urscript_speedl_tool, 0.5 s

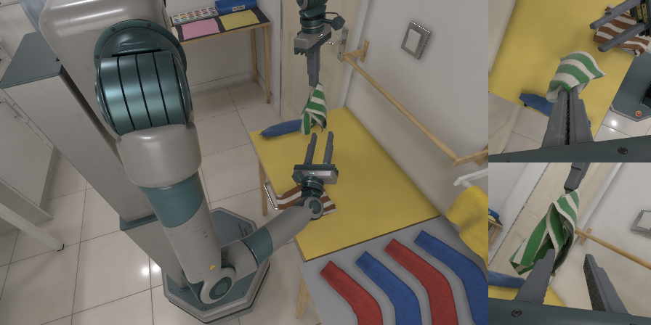R 199 665 635, 31 -19 93, 85 -39 -36, 45. L 178 535 764, 10 99 -9, -66 0 -75, 2. Base. Camera 1641, -7 77 63, 100 9 0

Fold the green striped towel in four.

speedl(in_tool([0.031, -0.005, -0.001, 0.19, 0.26, 0.44]), a=5) # right
rq_move(166) # right
speedl(in_tool([0.014, -0.001, -0.105, 0.00, 0.00, 0.00]), a=5) # left
rq_move(247) # left
set_base([0.000, 0.000, 0.000])
